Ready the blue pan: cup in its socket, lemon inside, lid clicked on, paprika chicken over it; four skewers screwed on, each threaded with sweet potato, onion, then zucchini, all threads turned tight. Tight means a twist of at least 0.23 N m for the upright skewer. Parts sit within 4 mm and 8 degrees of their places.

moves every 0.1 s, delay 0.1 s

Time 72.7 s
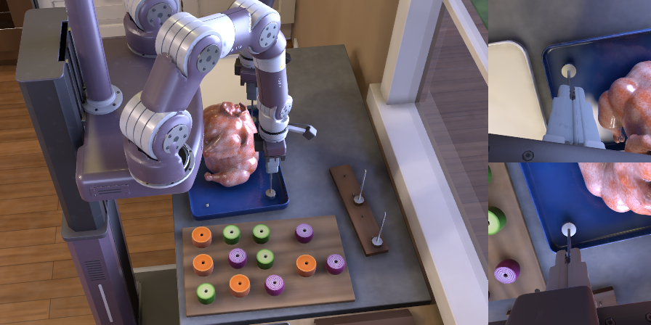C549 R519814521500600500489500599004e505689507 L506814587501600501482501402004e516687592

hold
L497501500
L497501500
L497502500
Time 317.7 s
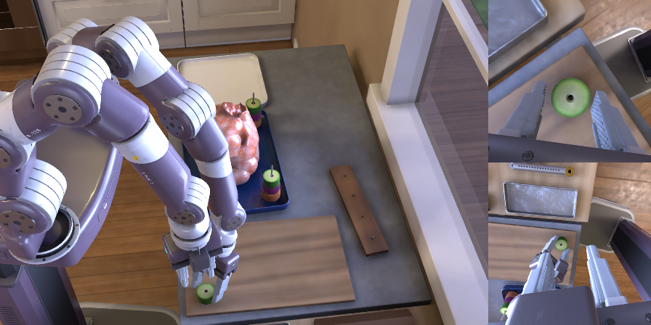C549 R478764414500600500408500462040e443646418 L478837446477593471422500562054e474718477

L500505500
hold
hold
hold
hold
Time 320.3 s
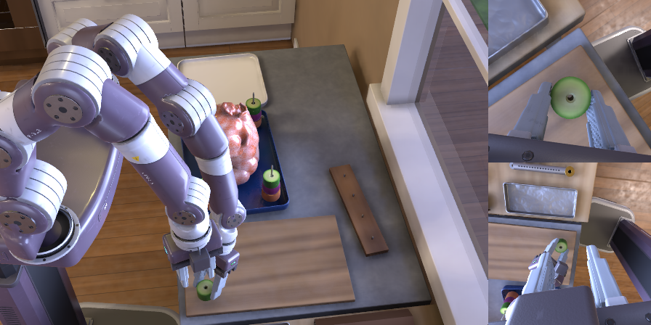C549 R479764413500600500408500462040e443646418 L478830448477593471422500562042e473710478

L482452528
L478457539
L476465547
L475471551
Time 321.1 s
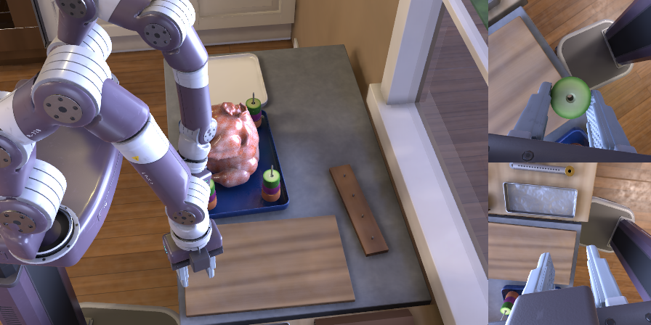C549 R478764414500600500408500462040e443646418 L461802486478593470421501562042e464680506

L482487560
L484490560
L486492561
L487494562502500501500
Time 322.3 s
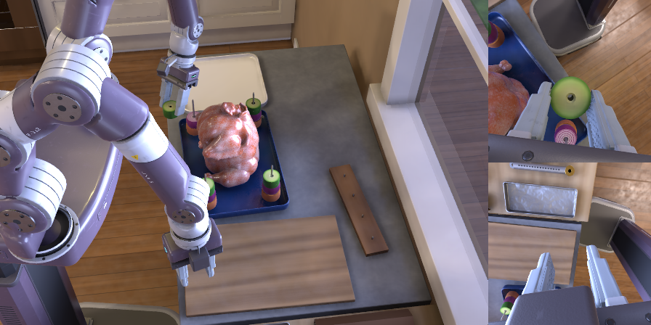C549 R478764414500600500408500462040e443646418 L455797564478592469421501561042e454678564

L516508556
L517508551
L515507541
L512505529
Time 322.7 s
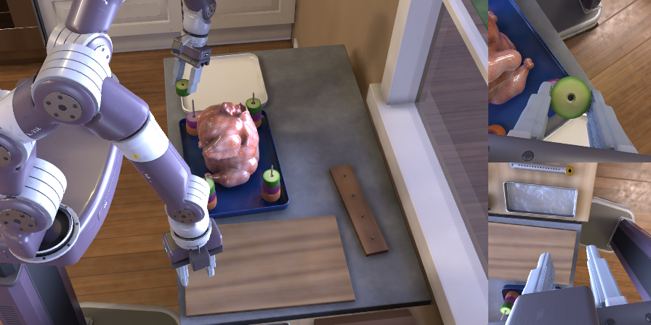C549 R478764414500600500408500462040e443646418 L462801585477592469421500561042e455688573

L507503516501499500500
L503501507
hold
L499499499
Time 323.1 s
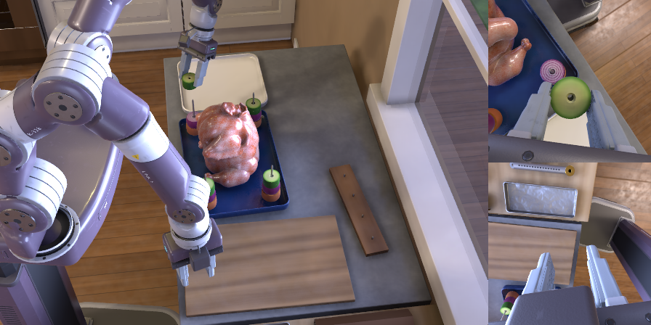C549 R478764414500600500408500462040e443646418 L464802590477592470420500560042e456691575

hold
L500499493
L502500483
L503503477501500499500
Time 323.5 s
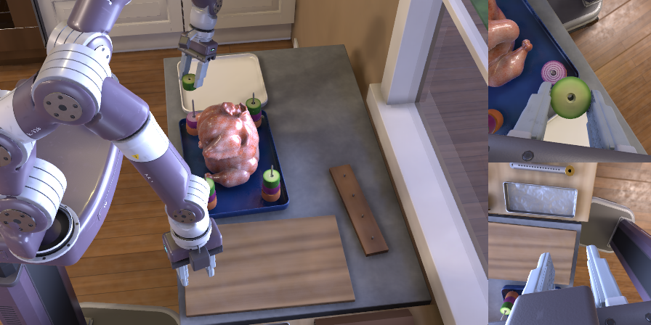C549 R478764414500600500408500462040e443646418 L465802587477593470420500560042e457690574

L503507478
L502511484
L501513493
L500516498
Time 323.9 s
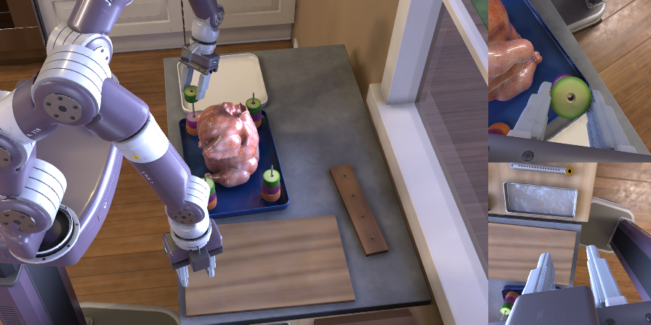C549 R478764414500600500408500462040e443646418 L466807580478593471420500560042e459691572

L499522500
L499526500
L499527499
L499523499
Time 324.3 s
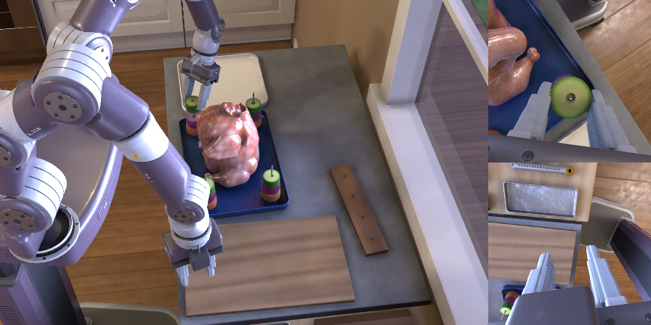C549 R478764414500600500408500462040e443646418 L466818580478593470420500560042e460701574

L499518499
L499510499
L499503499
hold
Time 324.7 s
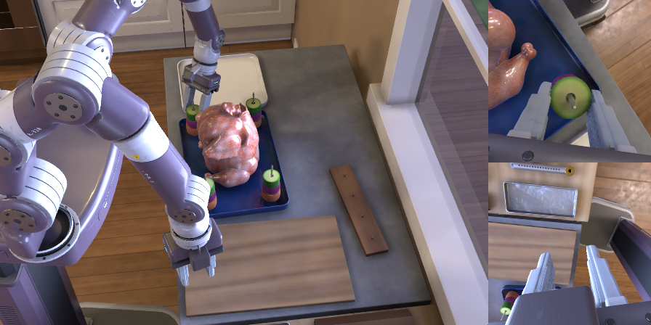C549 R478764414500600500408500462040e443646418 L466823580478593470420500560042e461706574

hold
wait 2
L499499498
hold
hold
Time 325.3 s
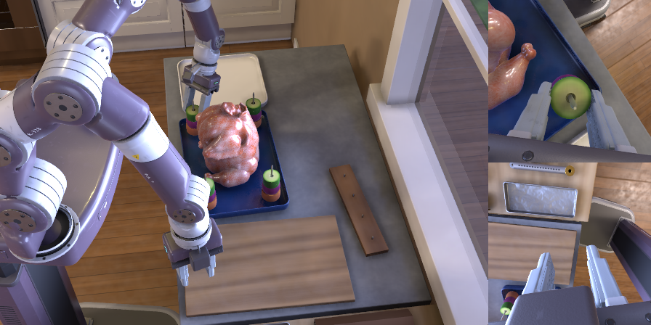C549 R478764414500600500408500462040e443646418 L466823580478593471420500560042e461706574

hold
L499498499500500500511
hold
L499499499
hold
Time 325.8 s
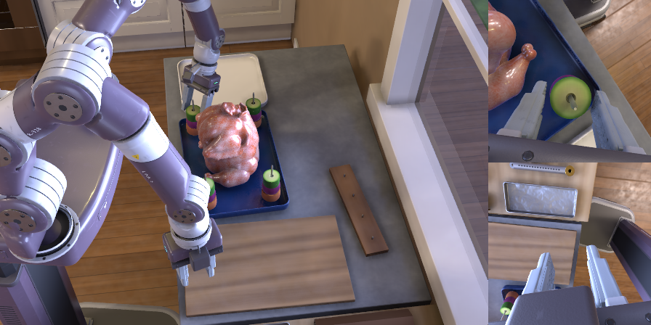C549 R478764414500600500408500462040e443646418 L466823580478593470420500560053e461706574

L499492499
L499481499
L501470504504500498500
L503464511508500494500
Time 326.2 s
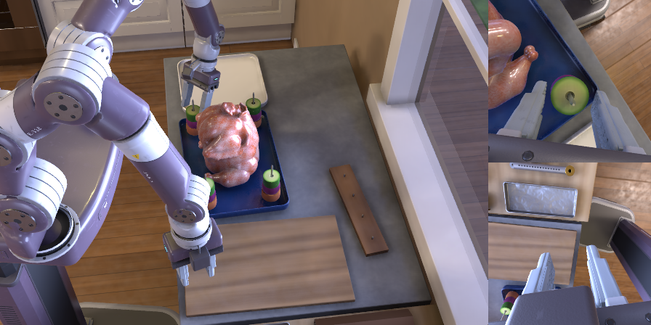C549 R479764414500600500408500462040e443646418 L466816581479594473420500560053e460699573

L504464516511501491500
L504467519512500491500
L505469519512500491500
L506470518511500492500
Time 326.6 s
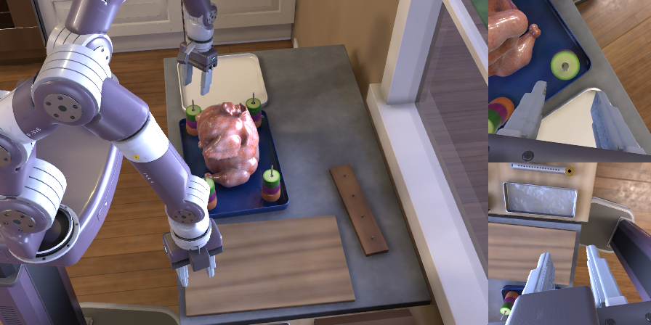C549 R478764414500600500408500462040e443646418 L469802589492599490420500560053e455683569

L505473516509500493500
L503480513507500495500
L501488508
L500495503501500499500
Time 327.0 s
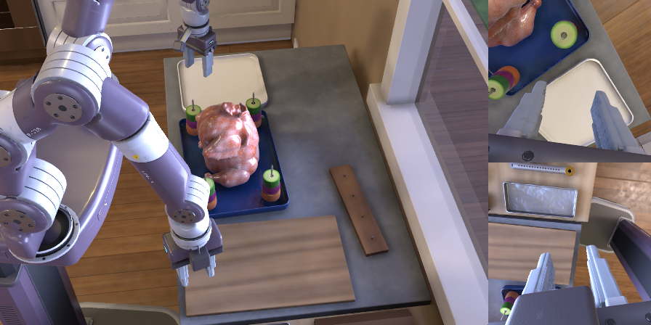C549 R478764414500600500408500462040e443646418 L470794594499600500420500560053e451675566

hold
hold
hold
hold
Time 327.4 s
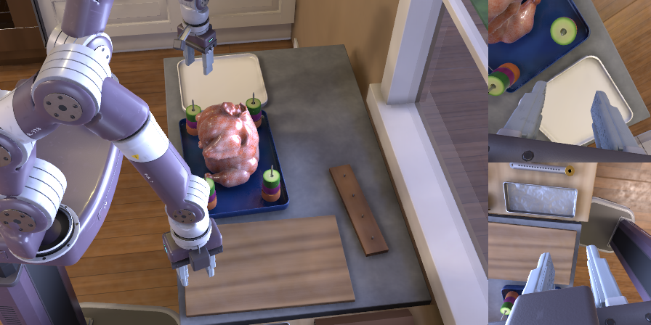C549 R478764414500600500408500462040e443646418 L470793595500600500420500560053e451675566

hold
hold
hold
hold
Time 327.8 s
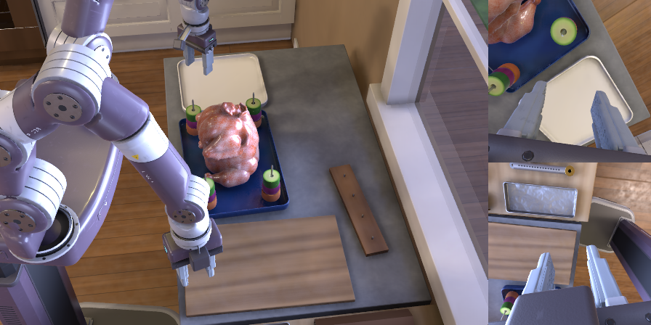C549 R478764414500600500408500462040e443646418 L470793595500600500420500560053e451675566

hold
hold
hold
hold
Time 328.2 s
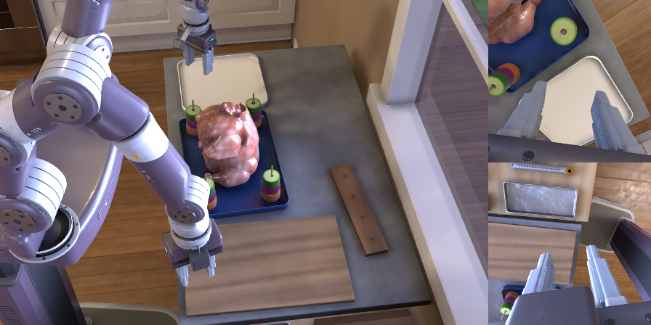C549 R478764414500600500408500462040e443646418 L470793595500600500420500560053e451675566

done
